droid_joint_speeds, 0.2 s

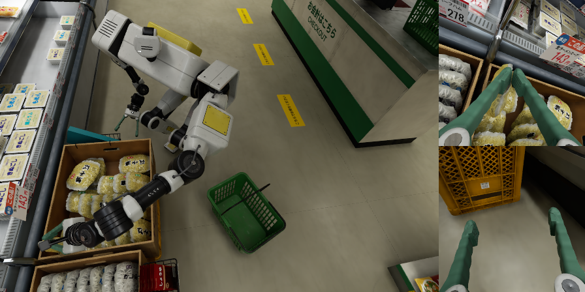R joints 14 46 -65 88 57 22 -156, 284 -313 222, 85 35 -39, 45 -87 19, 124. L joints 132 24 -61 40 -64 13 -109, 961 180 675, 42 -68 -60, -64 -69 33, 1. Torso joints 13. Camera 884 698 1561, -54 -27 -80, -56 82 11

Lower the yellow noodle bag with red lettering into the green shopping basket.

[0.00, 0.00, 0.00, 0.00, 0.00, 0.00, 0.00, 0.00, 0.07, 0.34, 0.30, 0.75, -0.25, -0.23, 0.46, 1.00, 0.000]
